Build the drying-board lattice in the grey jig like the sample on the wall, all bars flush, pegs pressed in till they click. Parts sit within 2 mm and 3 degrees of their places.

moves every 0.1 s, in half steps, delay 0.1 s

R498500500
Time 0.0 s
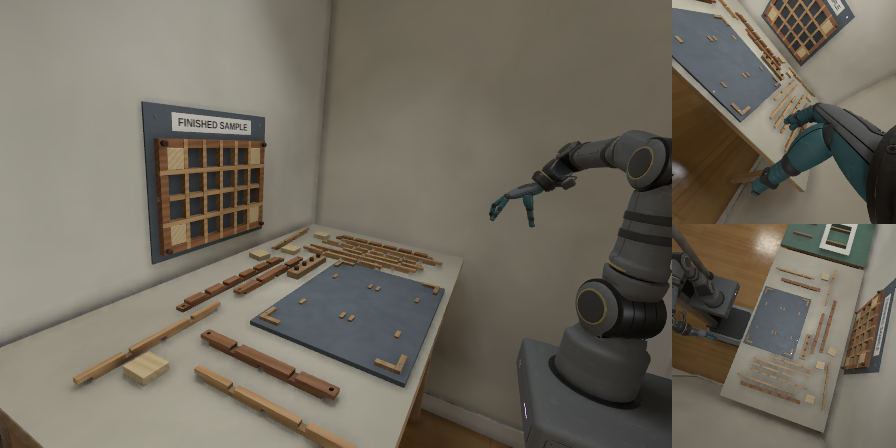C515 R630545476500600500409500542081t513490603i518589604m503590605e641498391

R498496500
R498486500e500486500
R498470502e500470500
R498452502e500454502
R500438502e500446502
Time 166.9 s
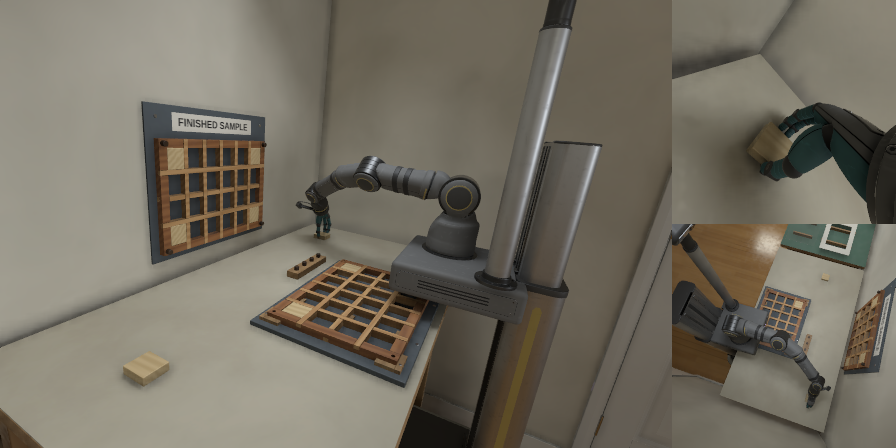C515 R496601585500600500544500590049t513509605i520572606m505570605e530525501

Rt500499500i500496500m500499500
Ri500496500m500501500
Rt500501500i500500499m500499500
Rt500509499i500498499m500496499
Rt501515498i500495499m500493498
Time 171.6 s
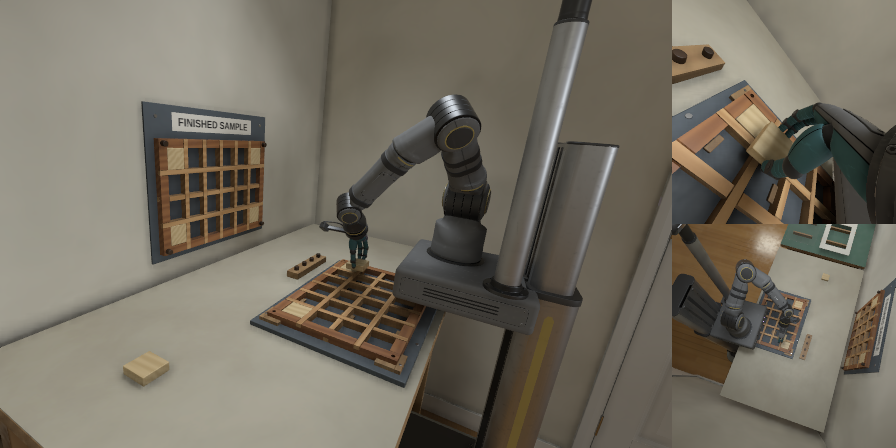C515 R526588479507600502544495589044t513511604i520567605m506567605e559488422

B469551500
B467556500
B465559500
B464560500
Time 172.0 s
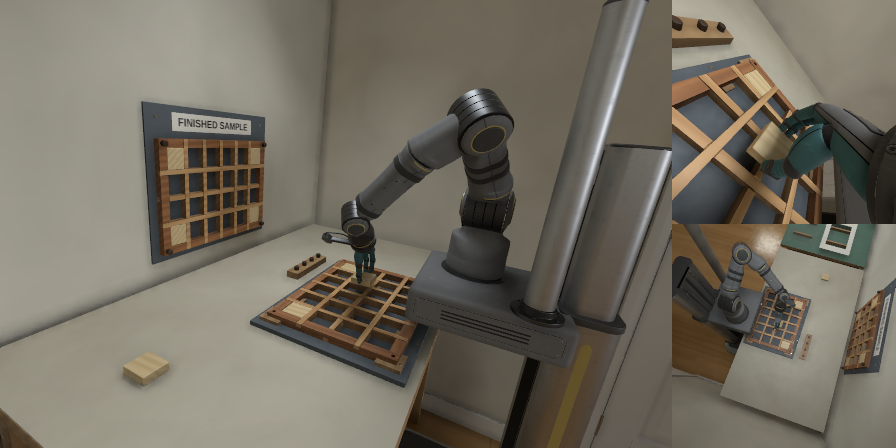C515 R529588453507600502544495590044t513511604i520567605m506567605e561487398

B464559500
B466558500
B468555500
B470550500
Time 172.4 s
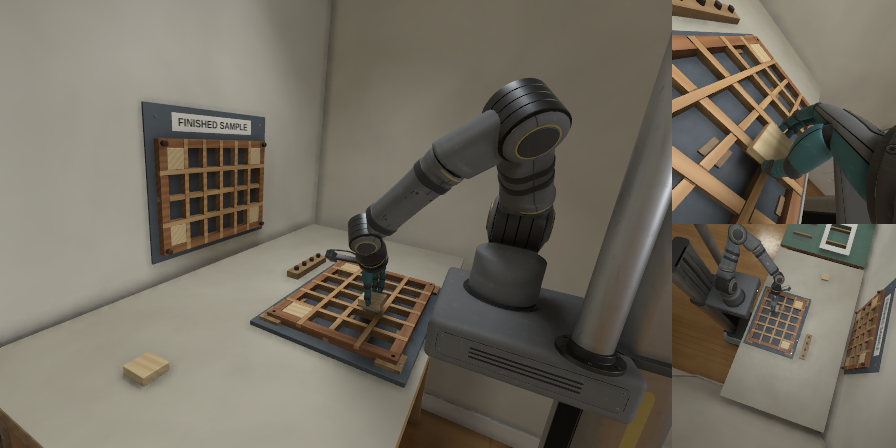C515 R532588425507600502544495589044t513511604i520567605m506567605e564488369

B474543500
B478536500
B483528500
B489519500
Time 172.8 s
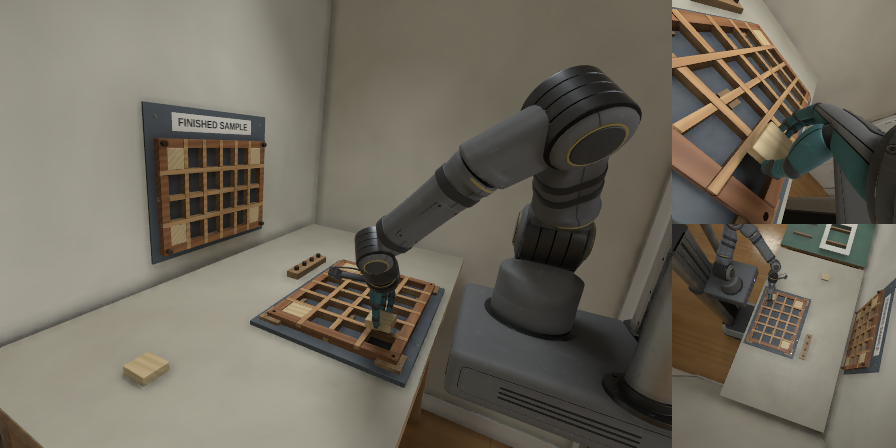C515 R534588404507600502544495589044t513511604i520567605m506567605e566487347

B495509500
hold
hold
hold
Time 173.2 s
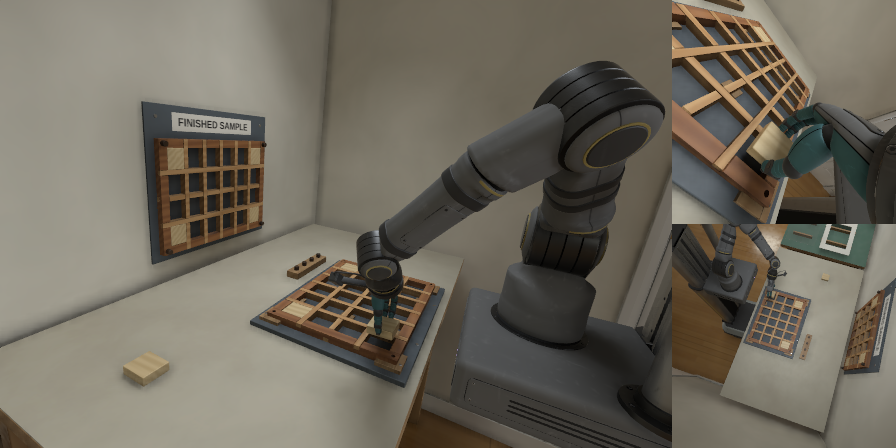C515 R534588401507600502544495589044t513511604i520567605m506567605e567487341

hold
R501510504
R501520508
R501520508
